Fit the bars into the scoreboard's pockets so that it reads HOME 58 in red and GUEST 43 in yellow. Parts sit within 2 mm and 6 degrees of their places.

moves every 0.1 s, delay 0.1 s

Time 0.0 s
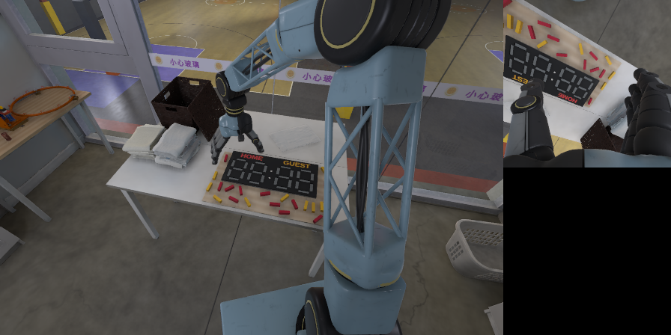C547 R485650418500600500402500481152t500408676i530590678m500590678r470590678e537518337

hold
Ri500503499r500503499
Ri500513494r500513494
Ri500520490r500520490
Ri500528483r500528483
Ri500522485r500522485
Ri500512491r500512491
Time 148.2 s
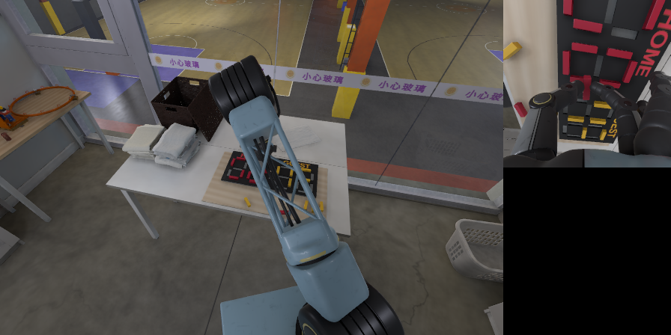C547 R510710452500600499516501599009t500483676i530611667m500515679r470611668e493563369

R492509510
R496506504
hold
R500501500
hold
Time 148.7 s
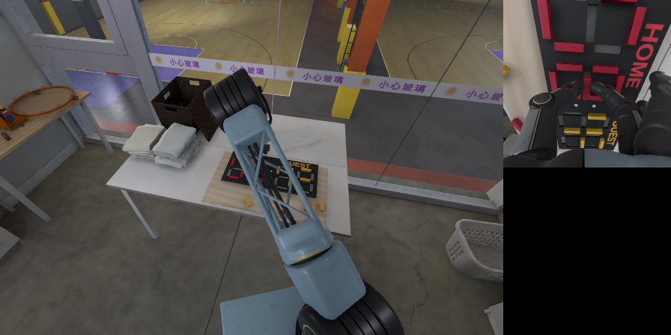C547 R504713458501600500522500598009t500483676i530611667m500515679r470611668e490569371

hold
hold
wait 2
R501504500
R501508501
R500510501
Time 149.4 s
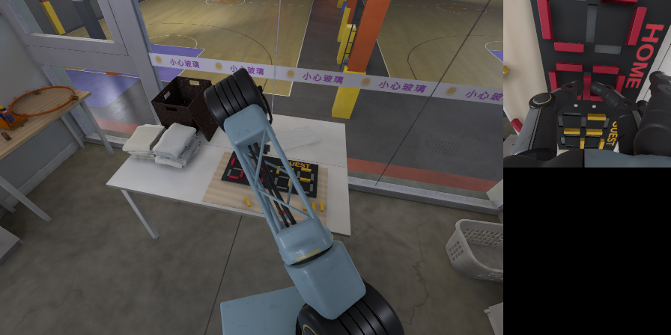C547 R505714458500600500522500598009t500483676i530611667m500515679r470611668e490570372

R500508500
R500506500
R501504500
hold
hold
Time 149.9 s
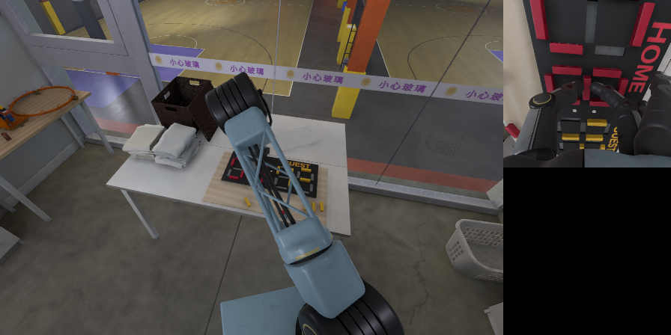C547 R505718458500600500522500598009t500483676i530611667m500515679r470611668e490572373

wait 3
Rt500502500m500496499
Rt500501500m500499500
Rt500499500m500501500
hold
Rt500498500m500501500
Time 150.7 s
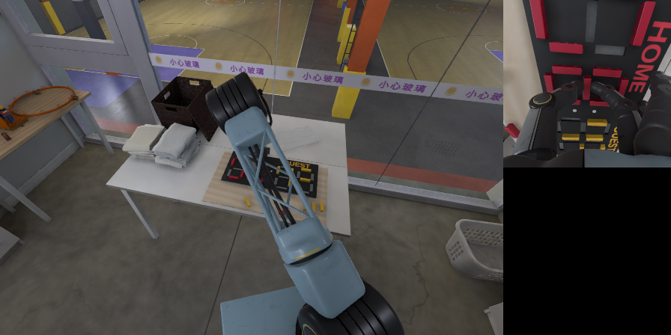C547 R505718458500600500522500598010t500482676i530611667m500516679r470611668e491572373

Rm500501500
Rt500496500m500503500
Rt500496499
Rt500496499
Rt500499500i500504497r500504497
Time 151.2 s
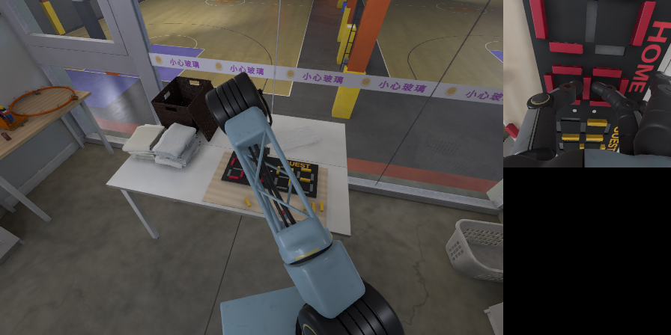C547 R505718458500600500522500598016t500479676i530611667m500519679r470611668e491572373

R500496500t500499500i500508495m500502499r500508494
R500490500i500510493m500501499r500510492
R503483494i500508494r500509493
R508479484500499501500i500505496r500507495
R514480473500498501500r500504497
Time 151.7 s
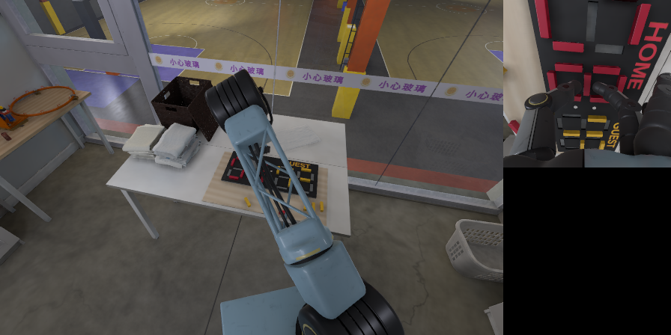C547 R505714457500600500522500598020t500477676i530621660m500520678r470620660e491569371

R519488463499497500500i500502498e506470484
R521495456499496500500e507472484
R522498454499496500500i500502498r500501499
R524499454499496499500i500503497
R524500455499496499500
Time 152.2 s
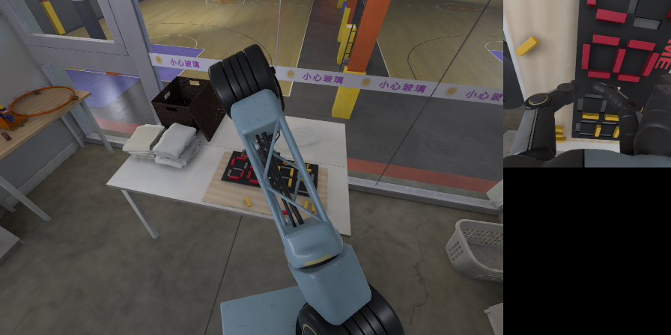C547 R515709437499600500516500599020t500477676i530622659m500520678r470624657e496553363

R524500454499496500500
R523500454499496500500
R523501455499496500500
R522503455499496500500
R521505459500497500500e520488495
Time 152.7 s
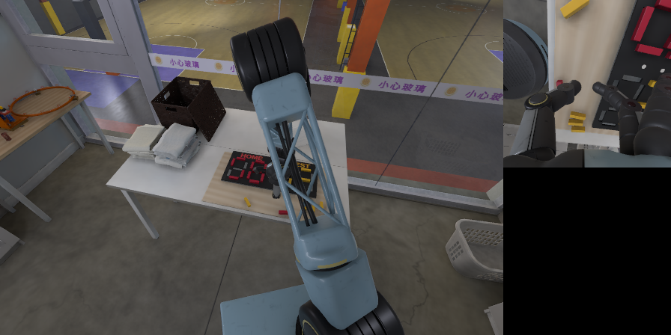C547 R528709412500600500508500600020t500477676i530622659m500520678r470625657e508540357

R517508467500498500500e517494499
R511509478499498500500e513499503
R507508489e508502505
R502506496e503503505
R500504499e500503503
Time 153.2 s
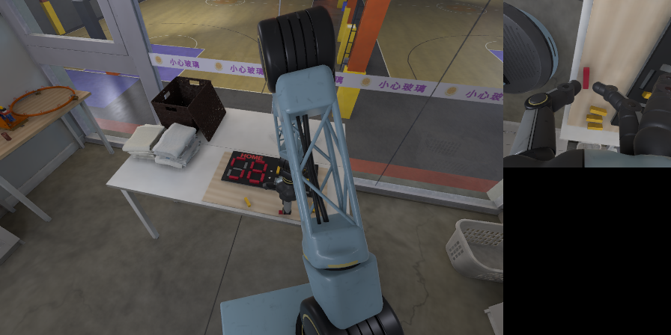C547 R535713397499600500504500600020t500477676i530622659m500520678r470625657e517537357

Re499502501
hold
hold
hold
R500505500
R500510500
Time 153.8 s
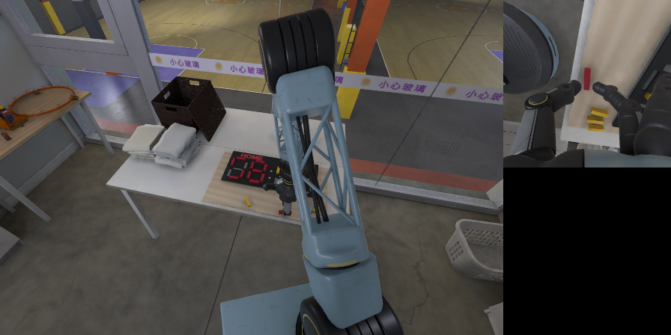C547 R535714397500600500504500600020t500477676i530622659m500520678r470625657e517537358

R500513500
R499513500
R500511500
R500507500
R500503500
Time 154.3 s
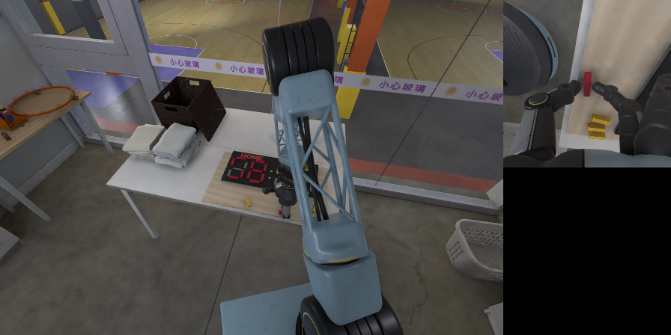C547 R535720397500600500504500600020t500477676i530622659m500520678r470625657e519542362

hold
hold
Rt500502500i500503498m500498500
R500500500t500505500m500495500
Rm500495500
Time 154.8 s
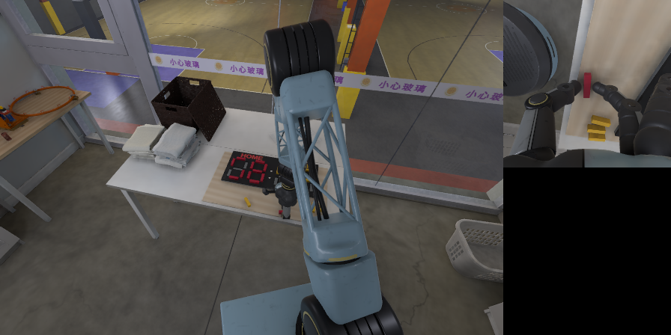C547 R535721397500600500504500600018t500478676i530623658m500519678r470625657e520542363

Rt500505500m500495500
Rt500505500m500495500
Rt500501500m500498500
Rt500502499i500496503m500495498r500496504
Ri500493506r500493506
Rt500504499m500494498r500493506
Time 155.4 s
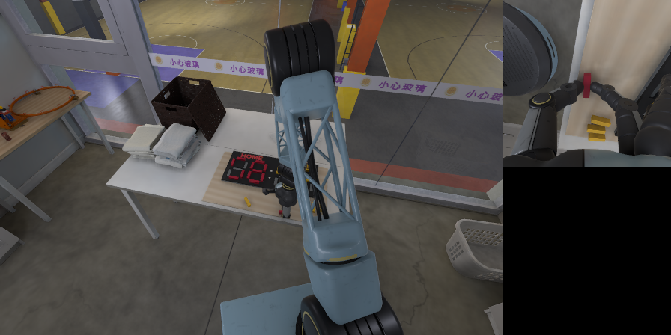C547 R535721397500600500504500600010t500482676i530624658m500515679r470624657e520542363

Ri500494505
Ri500493505r500495504
hold
Ri500495503
R500499500
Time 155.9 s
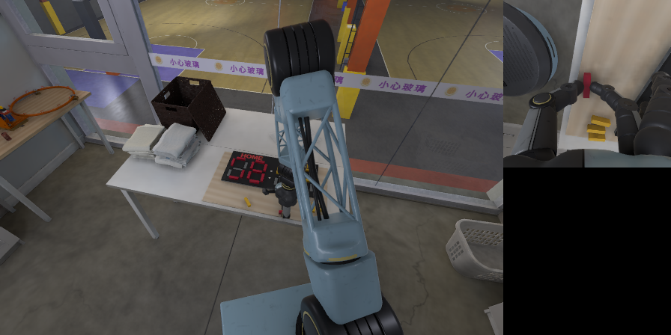C547 R535721397500600500504500600009t500482676i530613666m500515679r470615665e520542363

R500492500
R499484502
R492476510500501499500
R483474520500502499500
R473479531500502500500
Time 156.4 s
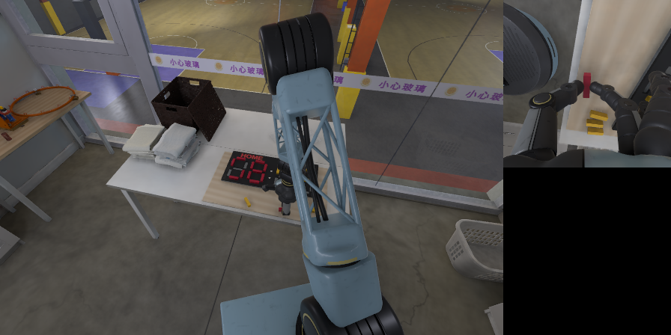C547 R534715399500600500505500600009t500482676i530611667m500515679r470614666e516539359

R468487539500503500500
R465495543500503500500
R464499543500503500500
R465500543500503500500
R465501543501504500500
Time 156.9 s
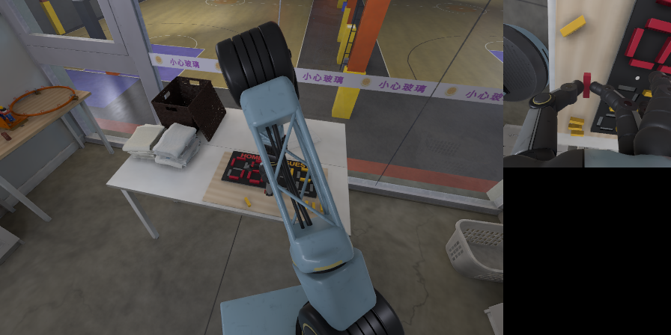C547 R517708419500600500510500599009t500482676i530611667m500515679r470614666e499544357

R464501543501504500500e474525508
R464500543501503500500e476527508
R464500543501503500500e480528509
R465500543501503500500e484529511
R465502543501503501500e486531513
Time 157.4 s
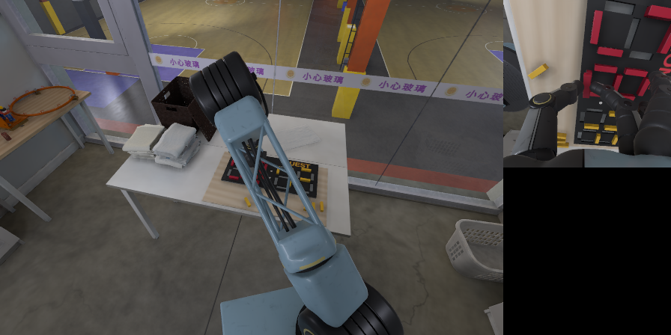C547 R498708442501600499517501599009t500482676i530611667m500515679r470614666e486558361

R466505541501503501500
R472508534501503501500
R479509526
R488509516
R495507507
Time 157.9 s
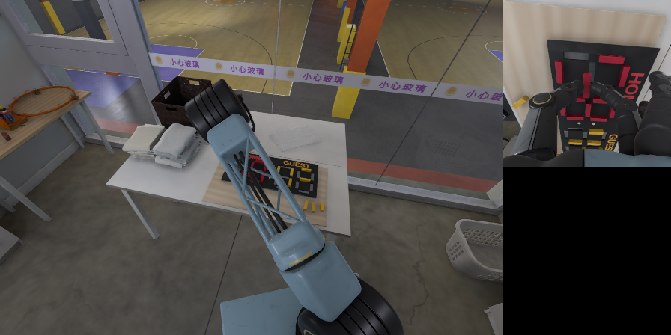C547 R481711462500600499522501598009t500482676i530611667m500515679r470614666e480575368

R499504502
R500502500
hold
hold
hold
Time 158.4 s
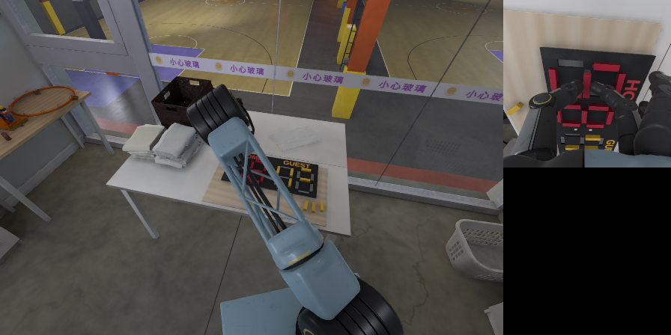C547 R480714464500600500522500598009t500482676i530611667m500515679r470614666e480578370

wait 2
R501504500500501500500
R501508500
R500510500
R500508500
R500506500
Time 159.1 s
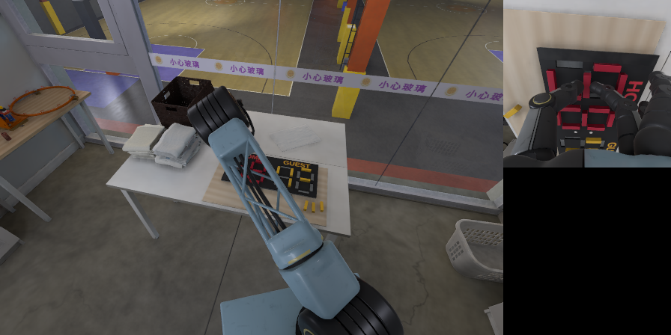C547 R480716464500600500523500597009t500482676i530611667m500515679r470614666e480580370

R500504500
hold
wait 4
Rt500502499m500497499
Rt500501500m500499500
Rt500499500m500501500
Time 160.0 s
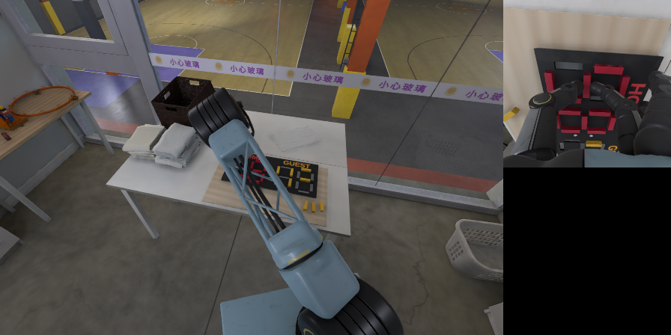C547 R480718464500600500523500597009t500482676i530611667m500515679r470614666e480581371

hold
Rt500498500m500501500
Rt500498500m500501500
Rt500496500m500503500
hold
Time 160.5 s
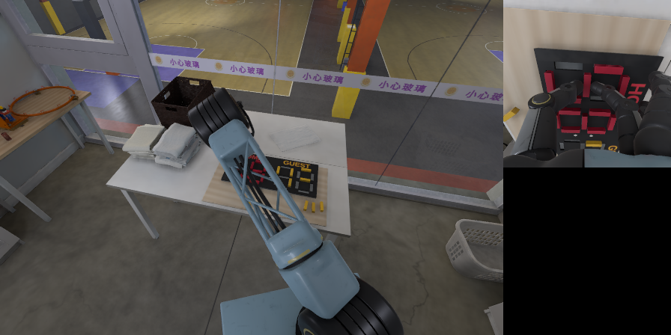C547 R480718464500600500523500597012t500481676i530611667m500516679r470614666e480581371

hold
hold
R500497500t500498500i500502499m500502500r500501499
R500490500i500508495m500502499r500506496
R502484496500502500500t500500499i500510493r500508494
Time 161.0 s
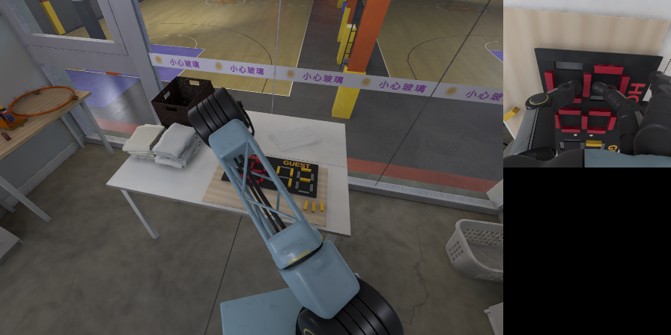C547 R480717464500600500523500597019t500477676i530612667m500520679r470615665e480580371

R504480488500506500500i500509493r500508493
R505483479500510500500i500506495
R507488472500513500500i500504496r500503497e497475484
R509495468499516499500i500503498r500502498e501475486
R510498467499517500500e506475488
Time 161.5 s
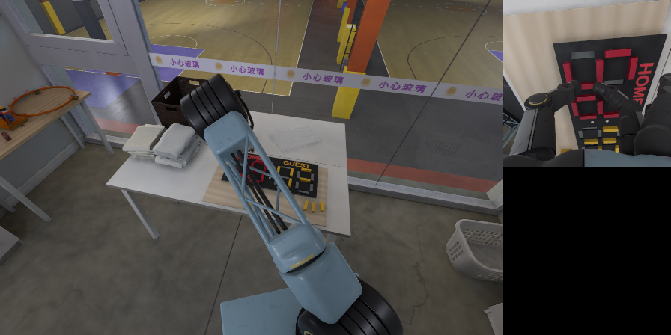C547 R483709454500600501539500592020t500477676i530623658m500521678r470623658e479569364

R509500466500516500500e507476488
R509500466500516500500e509477489
R508499466499517500500e508479489
R509500466499517500500e505481488
R509500466499516500500e507481489
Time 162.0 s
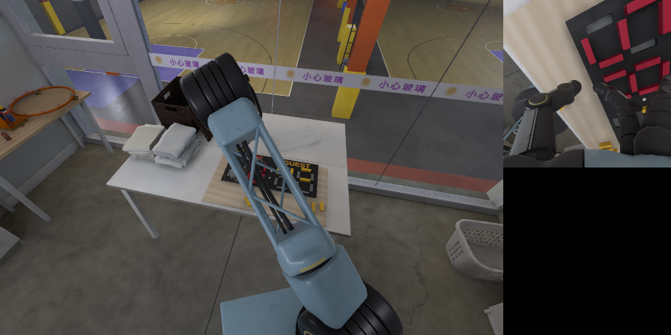C547 R488709435500600500566500575020t500477676i530625657m500521678r470624657e483556358

R509500466499516500500e506483489
R510500467499517499500e506484490
R509502467499516499500e508485491
R508505470500514500500
R506507476500512500500
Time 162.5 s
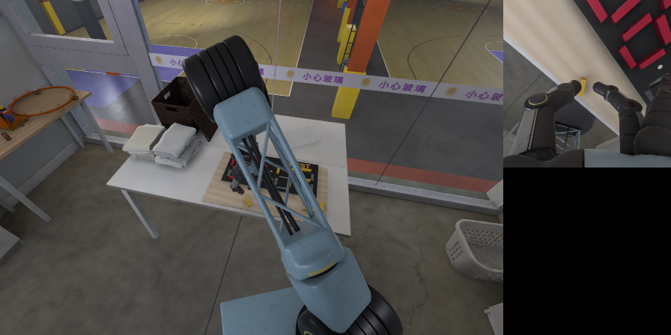C547 R493710417500600500586500551020t500477676i530625657m500521678r470624657e487546352

R504507484499508500500
R502507492499504500500
R502506497
R500503499500500500500
hold
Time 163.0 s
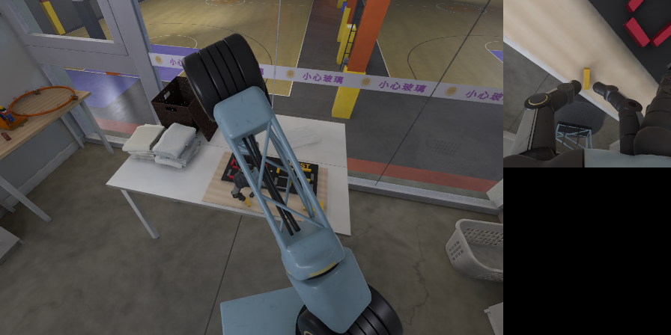C547 R494713411500600500591500542020t500477676i530625657m500521678r470624657e487546351

R500500500
hold
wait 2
R500505500
R500510500
R500513500
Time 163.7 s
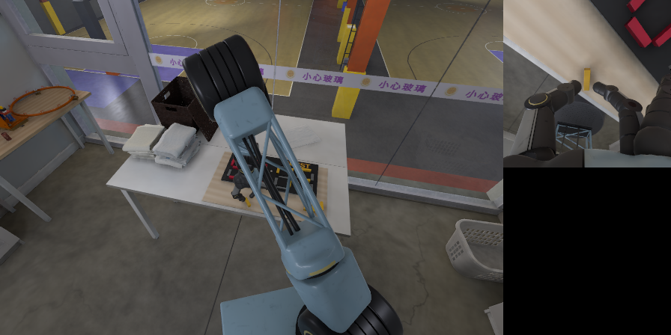C547 R494715411500600500591500542020t500477676i530625657m500521678r470624657e487546352

R500513500
R500510500
R500507500
R500503500
hold
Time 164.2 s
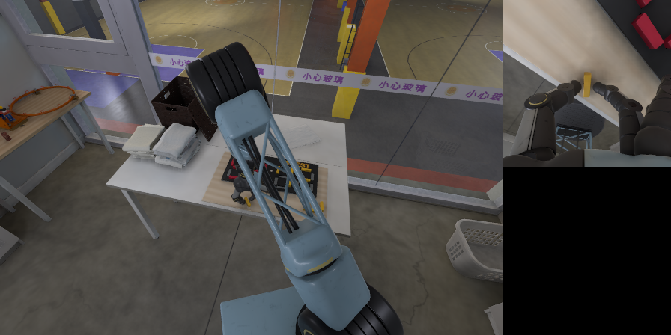C547 R494720411500600500591500542020t500477676i530625657m500521678r470624657e487550355

hold
R500500500t500503500m500497500
Rt500504500m500495500
R500501500t500504500
Rt500504500m500495500
Rt500504500m500495500
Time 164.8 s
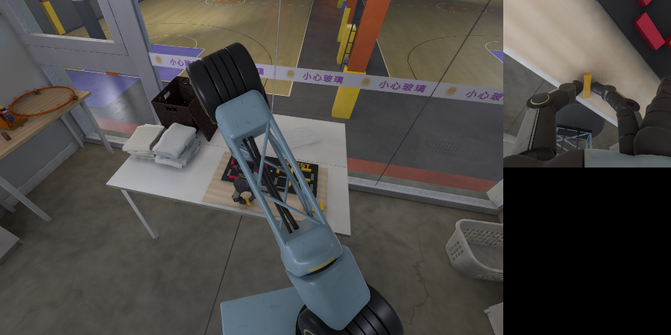C547 R494721411500600500591500542012t500481676i530625657m500517678r470624657e487551356

Rt500504500m500499500
Rt500501499i500498501m500496498r500499501
Rt500501499i500496504r500496504
Rt500503499i500493506m500494498r500494505
Ri500492506r500493506
Ri500494505r500492506
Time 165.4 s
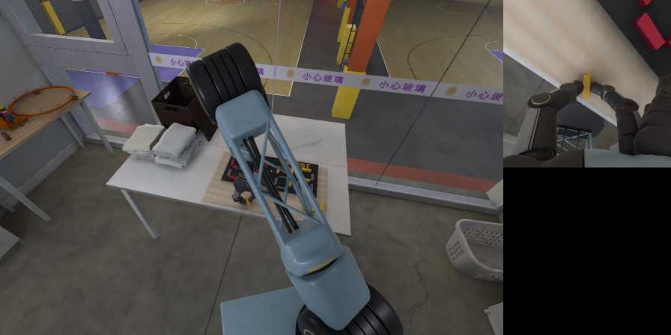C547 R494721411500600500591500542010t500482676i530621660m500515678r470621660e487551356

Ri500495503r500493505
Ri500495503r500494504
R500495500
R501488500
R504480503500498500500
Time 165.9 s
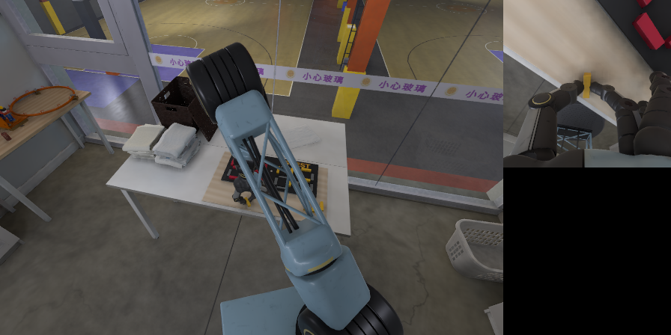C547 R494720411500600500591500542009t500482676i530611667m500515678r470612667e487550355

R510475508500494500500
R518477515500490500500
R525485520500487500500
R528493524500484500500
R529497525500483500500
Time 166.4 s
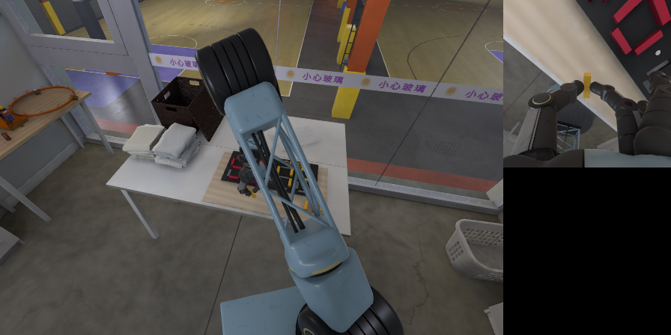C547 R501710417500600500584500554009t500482676i530611667m500515678r470611667e494544354

R530499524500484500500
R530500524500484500500
R530500524500484500500
R529500524500483500500
R530500525500483500500
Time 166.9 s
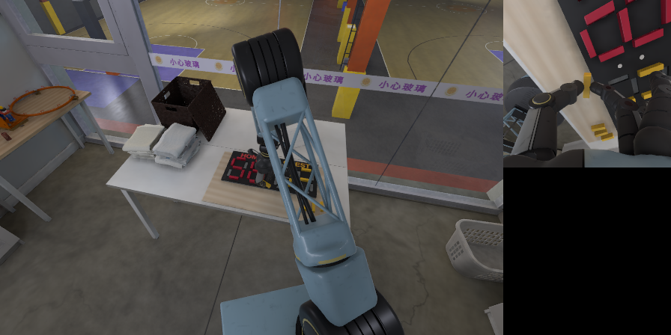C547 R517709430500600500563500578009t500482676i530611667m500515678r470611667e508546363

R530500525500484500500
R529501524501484500500
R528503524501484500500
R526505521500486500500
R522507518500488500500
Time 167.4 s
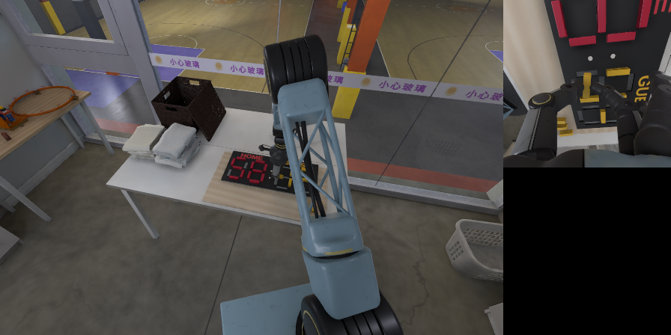C547 R533709444500600500536500593009t500482676i530611667m500515678r470611667e522551371

R514508512501492500500
R507507506501496500500
R502506501
hold
R500501500
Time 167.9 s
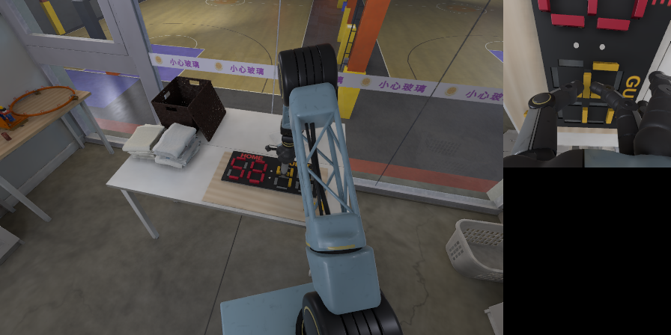C547 R540713449500600500523500597009t500482676i530611667m500515678r470611667e528556376

hold
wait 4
R500504500
R500508499
R500510499
R500508500
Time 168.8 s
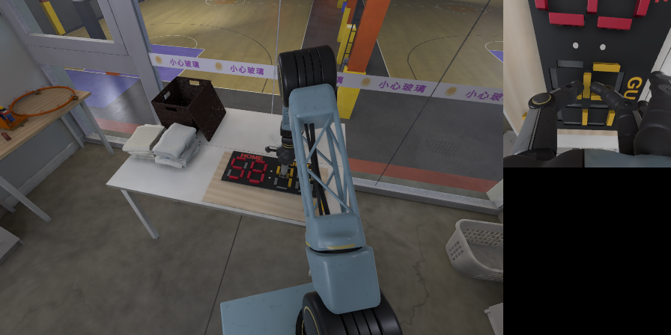C547 R540715449500600500523500597009t500482676i530611667m500515678r470611667e528557376

R500505500
R500503500
hold
R500501500
hold
